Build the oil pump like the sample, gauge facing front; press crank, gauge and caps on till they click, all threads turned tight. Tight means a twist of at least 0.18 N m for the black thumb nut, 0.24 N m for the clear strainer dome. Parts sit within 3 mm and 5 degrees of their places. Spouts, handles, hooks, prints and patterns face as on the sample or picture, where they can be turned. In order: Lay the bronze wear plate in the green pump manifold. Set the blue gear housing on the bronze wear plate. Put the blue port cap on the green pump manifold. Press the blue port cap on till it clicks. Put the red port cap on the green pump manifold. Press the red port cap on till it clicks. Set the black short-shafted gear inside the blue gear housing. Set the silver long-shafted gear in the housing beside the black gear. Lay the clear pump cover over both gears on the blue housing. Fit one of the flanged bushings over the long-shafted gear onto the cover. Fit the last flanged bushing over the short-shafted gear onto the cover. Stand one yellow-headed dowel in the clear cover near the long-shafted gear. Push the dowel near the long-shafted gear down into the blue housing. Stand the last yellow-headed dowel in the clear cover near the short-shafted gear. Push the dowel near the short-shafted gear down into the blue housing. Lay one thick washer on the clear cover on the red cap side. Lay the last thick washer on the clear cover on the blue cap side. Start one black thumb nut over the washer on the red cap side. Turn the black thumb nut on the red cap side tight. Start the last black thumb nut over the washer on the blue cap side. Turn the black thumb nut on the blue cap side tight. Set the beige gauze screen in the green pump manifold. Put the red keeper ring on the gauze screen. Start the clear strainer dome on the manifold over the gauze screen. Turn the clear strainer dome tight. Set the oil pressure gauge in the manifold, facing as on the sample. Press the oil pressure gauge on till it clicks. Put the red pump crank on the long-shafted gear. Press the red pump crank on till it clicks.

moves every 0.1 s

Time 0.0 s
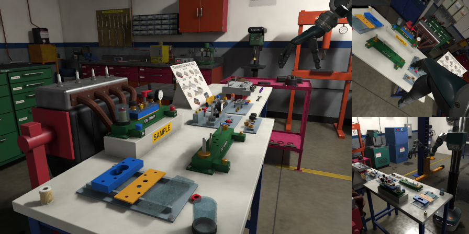C516 R611519483500600500406500533096t515488623i521606624m504606625r487607622l472604602e681515427

R500500499
hold
R498500498
R496501498
R493502498501500499500
R491503498
R488504497501499498500
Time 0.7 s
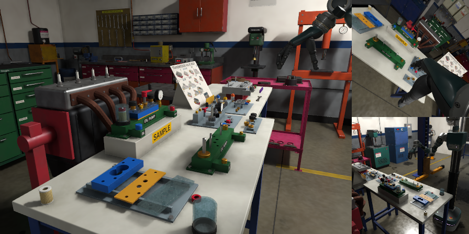C516 R608520483500600501406500533096t515488623i521606624m504606625r487607622l472604602e681515428

R486505497502499498500e492503504
R483506496502499498500e490504504
R481507495502499498500e490504504
R479507495503498498500e490503505
R476507494504498498500e489503506
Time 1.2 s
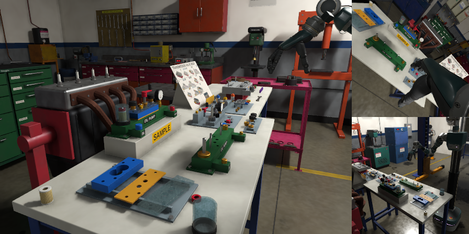C516 R600524481504600504405503531096t515488623i521606624m504606625r487607622l472604602e676517430

R474507493505498498500e488503507
R473506492505498498500e487503507
R471506491506498498500e486503507
R469505489506497499500e485502507
R467505487507497499500
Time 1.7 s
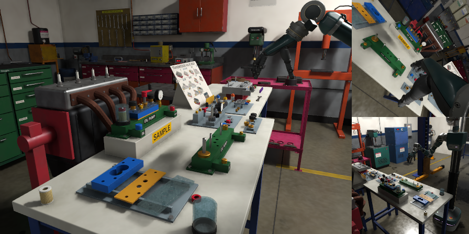C516 R585527478508599514404503528096t515488623i521606624m504606625r487607622l472604602e669518434

R467504486508496499500
R466502484510496500500
R465501483510495500500
R464499481511495501500e482500509
R464498479512495502500e482498510
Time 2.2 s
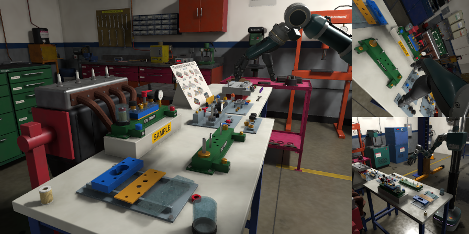C516 R567528471507595531402500521096t515488623i521606624m504606625r487607622l472604602e659518439

R464496476513494503500e483498509
R465494474513493504500e482497509
R466492472513492504500e482496509
R466491470514491505500e482495510
R466489468515490507500e482494510
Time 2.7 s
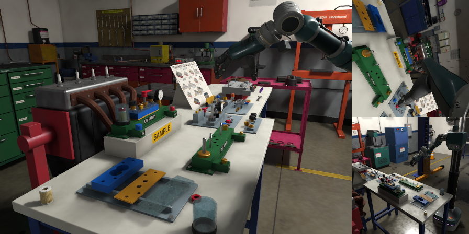C516 R548525459496585553401491507096t515488623i521606624m504606625r487607622l472604602e648517444

R465484465516488510500e482494511
R460475462519484514500e480493511
R450460457525477519500e476491511
R445445453531472524500e474490510
R448437450534470525500e475491508
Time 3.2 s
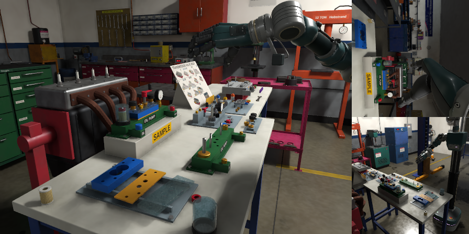C516 R523507439454551573411468467096t515488623i521606624m504606625r487607622l472604602e636514448

R457435448535470525500
R468436446535472524500
R478440443537473523500
R486446439538474523500
R493455436539475523500
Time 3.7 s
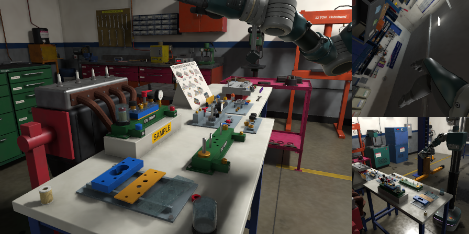C516 R505473410415479549454481413096t515488623i521606624m504606625r487607622l472604602e623509451

R501464433540476523500
R508473431542477523500
R515483430543477523500
R520493431544477524500
R524503432545477525500
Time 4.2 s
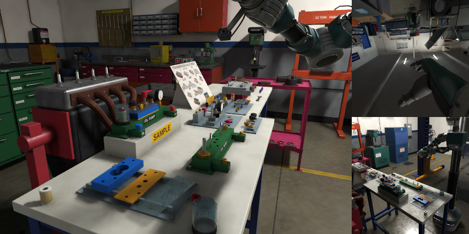C516 R511460372429433479489540409096t515488623i521606624m504606625r487607622l472604602e611503452

R528512434548476527500
R532520439550476529500
R532525449549477530500
R529528460545478530500e468465501
R524529472541480528500e471463500
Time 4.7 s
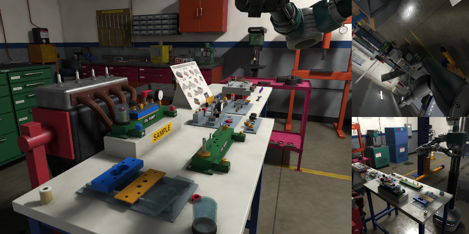C516 R526470343478455413483589458096t515488623i521606624m504606625r487607622l472604602e594488453

R520529482538481526500e475462500
R516529491537482525500e478461500
R512529499535483523500e481462499
R507527507534484522500e483461497
R502524514533485520500e486461497
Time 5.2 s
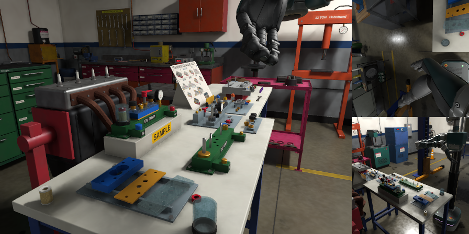C516 R536490338518525405443581511096t515488623i521606624m504606625r487607622l472604602e583469452

R499521519533487519500e489463497
R496518523531488517500e492465497
R494514526530489516500e494465496
R492510528528490514500e495468495
R491505529527491513500e497468495
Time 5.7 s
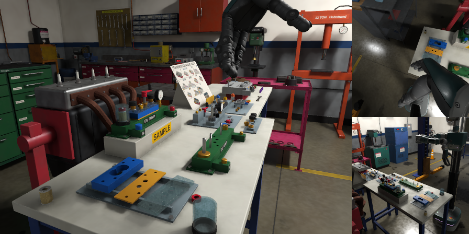C516 R534501353519576438418547532096t515488623i521606624m504606625r487607622l472604602e579450450

R490502529525492511500e498472495
R490500528523494510500e499474494
R491497526521495509500
R492495524520495508500
R492493522518496507500e501481496
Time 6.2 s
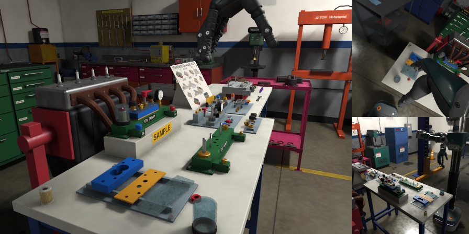C516 R528501370509597475408517535096t515488623i521606624m504606625r487607622l472604602e579437448

R493493519515497506500e502483497
R495493516512498505500e502487497
R496494513510499504500e502489498
R497495509508499503500
R498496506506499502500
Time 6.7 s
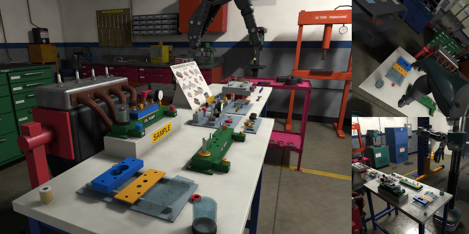C516 R524498379501600497406502534096t515488623i521606624m504606625r487607622l472604602e580430447

R499497503504499501500
hold
hold
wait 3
R501500497
R502500496
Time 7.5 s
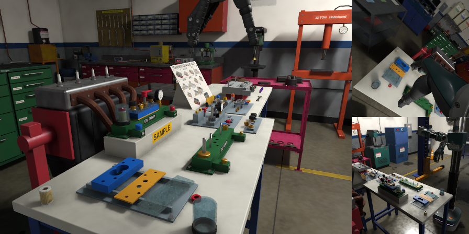C516 R524497380500600500406500533096t515488623i521606624m504606625r487607622l472604602e580429446

hold
R501499498
hold
hold
R501502499
R501507498e500507500
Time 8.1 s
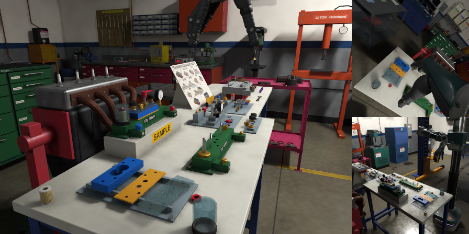C516 R524498380500600500406500533096t515488623i521606624m504606625r487607622l472604602e580429446

R501513498e500514500
R501519498e500519500
R500523499e500522501
R501525499e499524501
R501521498e500521501
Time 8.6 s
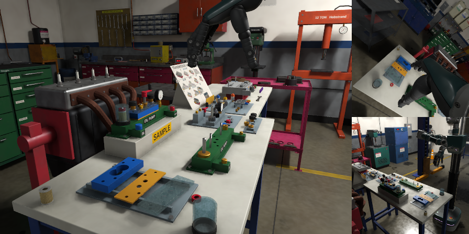C516 R524509380500600500406500533096t515488623i521606624m504606625r487607622l472604602e579439446

R501519498e501520500
R501521498e501522500
R501522498e501524501
R500523499e500525501
R500521499e500523501
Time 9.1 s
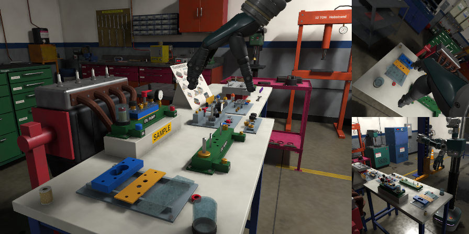C516 R524520380500600500406500533096t515488623i521606624m504606625r487607622l472604602e579450446

R501520499e500521501
R501517498e501518500
R501519498e501520500
R501521498e501523500
R501524499e500525501
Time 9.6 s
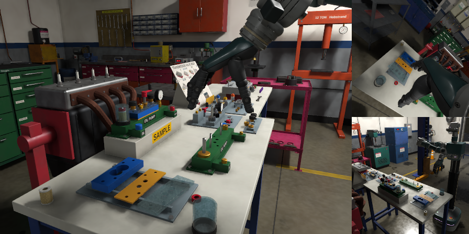C516 R524531380500600500406500533096t515488623i521606624m504606625r487607622l472604602e579461446

R500521499e500522501
R500518499e500520501
R501516498e501518500
R501518498e501520500
R501518498e501520500
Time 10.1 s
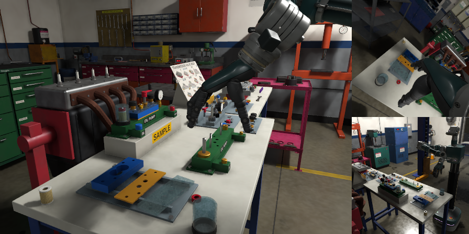C516 R524541380500600500406500533096t515488623i521606624m504606625r487607622l472604602e579471446

R501514499e502517501
R501507499e502510501
hold
hold
hold
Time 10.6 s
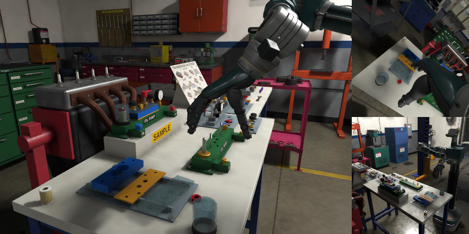C516 R524544380500600500406500533096t515488623i521606624m504606625r487607622l472604602e580476446

hold
hold
B502497499
B509488494
B518475486
B526463479
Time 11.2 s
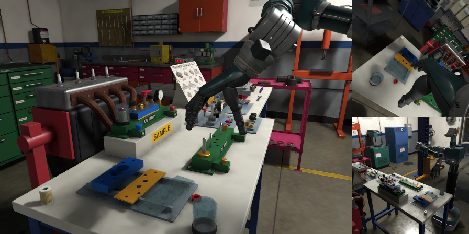C516 R523544389500600501406500535096t515488623i521606624m504606625r487607622l472604602e580476452

B530457477
B530458478
B525465482
B516478488
R501499493
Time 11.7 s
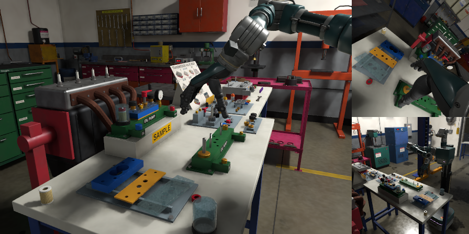C516 R520544420500600499409500541096t515488623i521606624m504606625r487607622l472604602e581476479

hold
hold
hold
hold
hold
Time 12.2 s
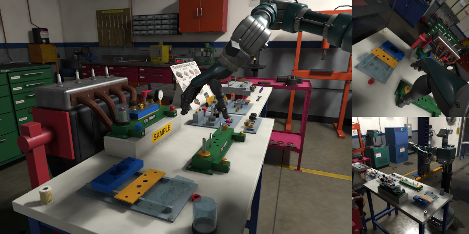C516 R520544417500600500409500541096t515488623i521606624m504606625r487607622l472604602e582476478

hold
hold
hold
hold
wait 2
Ri501500500r500487501l500497502
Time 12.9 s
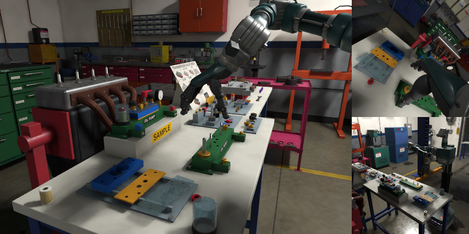C516 R520544418500600500409500541096t515488623i521606624m504606625r487607622l472604602e582476478

Ri502500500m501500500r500460494l502476507
Rm502500500r502439468l506444494
Ri502500500m502500500r503449451l507439465
Rr502475453l504461454
Rr501495474l502490464
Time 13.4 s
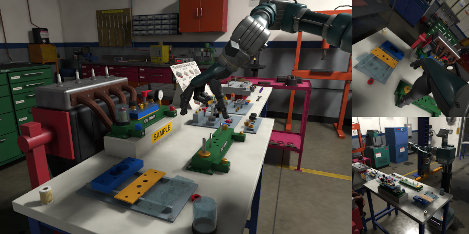C516 R520544418500600500409500541096t515488623i524605624m506606625r490540576l479538575e582476478

Rr500500490l500501488
Rt500501500i500497501m500499500l501501495
R496504497t500506501i500490501m500493500
R488510495t500511501i500485501m500488500
R476519491500501500500t500515501i500488500m500488500
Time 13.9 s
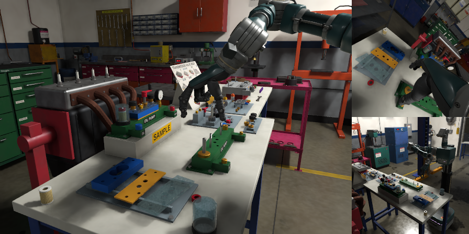C516 R519545417500600500409500541094t515491624i524598626m506602625r490540566l479539560e580477477

R466528487t500513500i500491500m500488500
R459533484501501501500t500505500i500496500m500495500
R457535484501501501500t500504500i500497500m500495500
R457535484500502501500t500504500i500500499m500499500
R457535484t500512500i500497500m500496500r500500498l500501498
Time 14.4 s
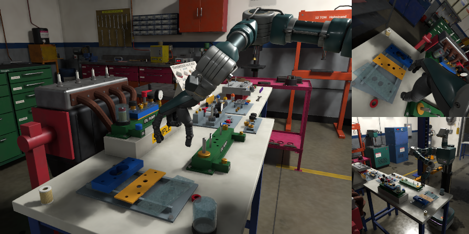C516 R497562410500600500410500543066t515506624i524587625m506589625r490540566l479539560e565489464

R459533485500501502500t500501500i500499500r500501500l500500499
R463530487501501502500r500500501
R471523489r500500501
R480516492500501501500
R488509495
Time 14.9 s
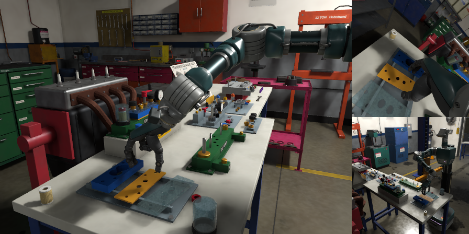C516 R480576404499600501411499545063t515508624i524585625m506586625r490540566l479539559e557500450

R494505498
hold
R500500499
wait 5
R501500500
hold
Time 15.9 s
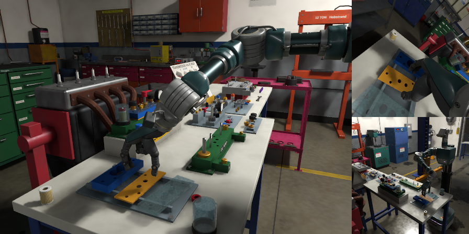C516 R478578404499600501411498545063t515508624i524585625m506586625r490540566l479539559e556501449

R501500500
hold
hold
R501506499
R500513500
R500519500
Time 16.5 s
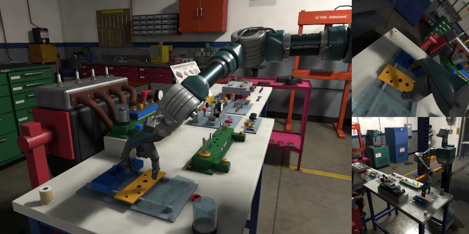C516 R478580404499600501411499545063t515508624i524585625m506586625r490540566l479539559e556503449

R500520500500500501500
R501518499
R501513499
R501511499
Rm501503500
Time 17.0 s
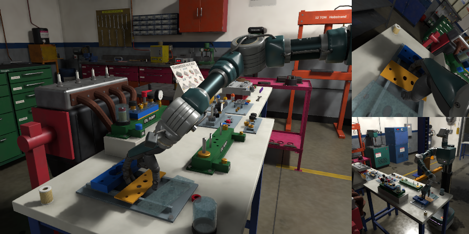C516 R478589404498600501411498545062t515508624i524585625m506584625r490540566l479539559e556508447

R500501500
hold
R501499499m500502500
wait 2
Rt500505500i500495500m500495500
hold
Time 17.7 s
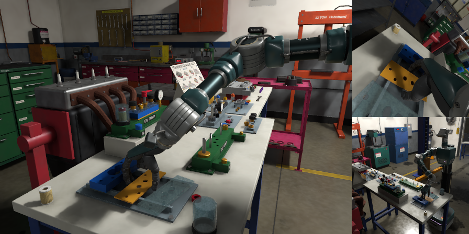C516 R478589404498600501411498545062t515508624i524585625m507586625r490540566l479539559e556508447

R501500499t500505500i500495500
Rt500504500i500495500m500495500
Rt500499500i499500500m500495500
Rt500501500m499500500
Rt500506500i500498500m500499500r500500499
Rt501511499i500495499m500498499r500500497l500501498
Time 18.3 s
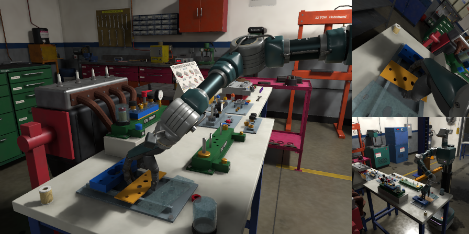C516 R478589404498600501411498545055t515511624i523581625m506581625r490540566l479539559e556508447

Rt501513499i500494500m500495499l501500497
Rt501511499r500500497l501501497
R500495499t501512499i500493500m500494499r500500497l501501497
R501487499r500500497
R506477506r500500497l500500498
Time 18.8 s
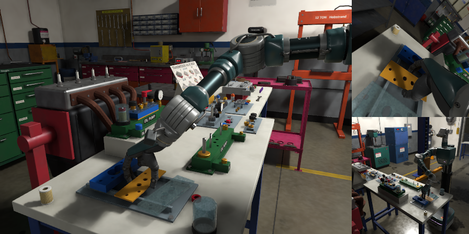C516 R478586404498600501411498545052t515513625i524580626m507580625r490540561l479540555e556507448

R516469517r500500497l500500498
R525468529
R532473536500499500500i499493499r500501497l500501498
R535479539
R536482539
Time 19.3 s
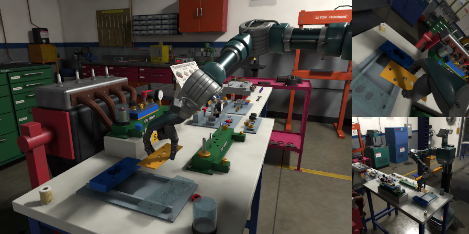C516 R492573421497600500410497544052t515513625i524580626m507580625r490541557l478541552e566496466

R535482539
R535481539500499499500r499501499l500501499
R535481538
R536481538
R535481538r500502499e547485529
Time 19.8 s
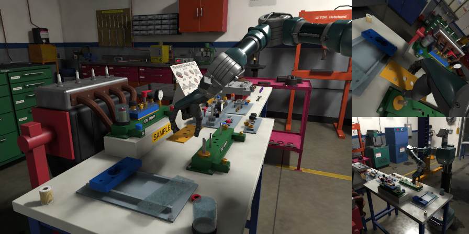C516 R509565440498600500410498543052t515513625i524580625m507580625r490542556l478542551e587488486

R535481539
R535482538501499499500
R535483538
R535488539
R536496539500499500500
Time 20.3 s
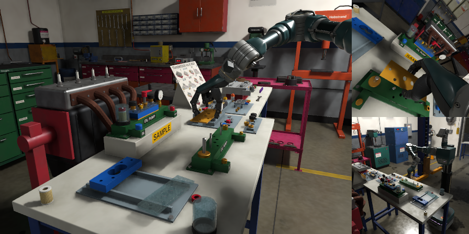C516 R529557463498600501409498542052t515513625i524580625m507580625r490543556l478542551e614485498

R531510533
R522523523e529513505
R511528511e510511502
R504524503e501509501
R501515499e500506501
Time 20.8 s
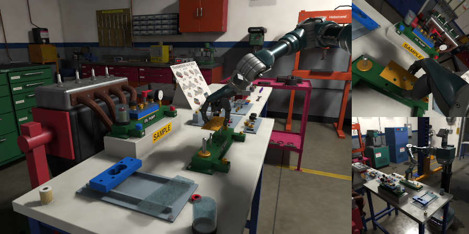C516 R537568472498600500409498542052t515513625i524580625m507580625r490543556l478542551e628491501

R501507499
R501502498
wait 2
R500498499
hold
R500498499500499500500
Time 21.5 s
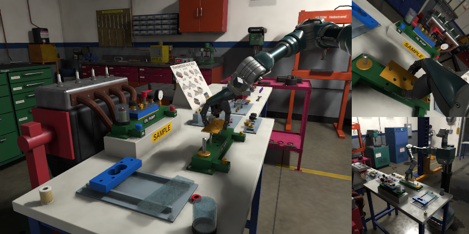C516 R537570472498600501409498542052t515513625i524580625m507580625r490543556l478542551e627492501

hold
hold
R502500497501500500500
R502502497501499501500
R502503497
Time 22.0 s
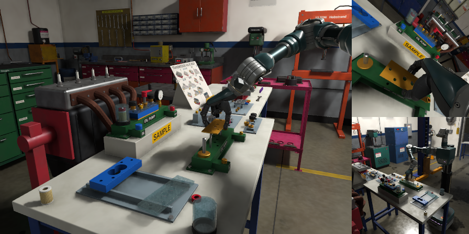C516 R537570472498600501409498540052t515513625i524580625m507580625r490543556l478542551e627493501

R501503498
R501502498
R500503499
R500507499
R501511498
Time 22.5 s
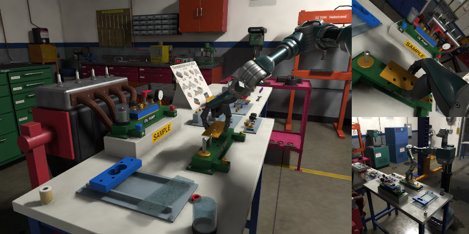C516 R537573472497600501408497540052t516513625i524580625m507580625r490543556l478542551e627494501

R501514498e500512501
R500514499e498514500
R500514499
R500513498
R501510498
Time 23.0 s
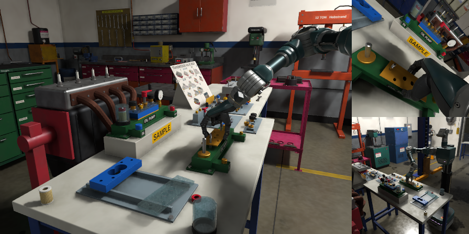C516 R537581471498600501408497540052t516513625i524579625m507580625r490543556l478542551e625499501

R501505499
hold
hold
hold
hold
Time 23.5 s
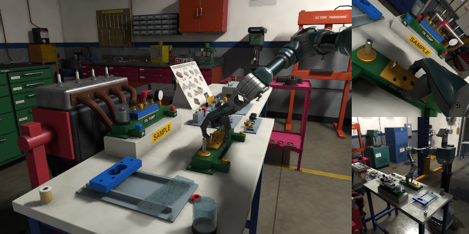C516 R537583471497600501408497540052t516513625i524579625m507580625r490543556l478542551e625500501

Rt500510499i499495500m500497500
Rt500503500i500498500m500499500
Rt500499500i500501500m500501500
Rt500498500i500501500
R500497499t500498500i500502500m500502500
